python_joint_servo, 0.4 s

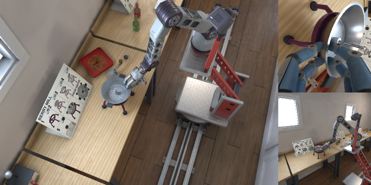R joints -49 42 129 1 -36 -1, 534 438 155, 47 51 -72, 47 54 70, 1, tips 19 -8 145, 18 9 147, -18 9 147, -18 -8 146. Torso joints 596. Base. Camera 156 1130 1703, 17 -39 -91, -94 -35 -2
arm.servo_j([-0.852, 0.742, 2.254, 0.024, -0.624, -0.025])
arm.gripper.move(0.001)
arm.move_thumb(0.019, -0.008, 0.145)
arm.move_index(0.018, 0.009, 0.147)
arm.move_middle(-0.018, 0.009, 0.147)
arm.move_ring(-0.018, -0.008, 0.146)
torso.move(0.596)
base.move(0.000, 0.000, 0.000)

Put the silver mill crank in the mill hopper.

arm.gripper.move(0.026)
arm.move_thumb(0.018, -0.021, 0.146)
arm.move_index(0.018, 0.021, 0.147)
arm.move_middle(-0.018, 0.021, 0.146)
arm.move_ring(-0.018, -0.021, 0.146)
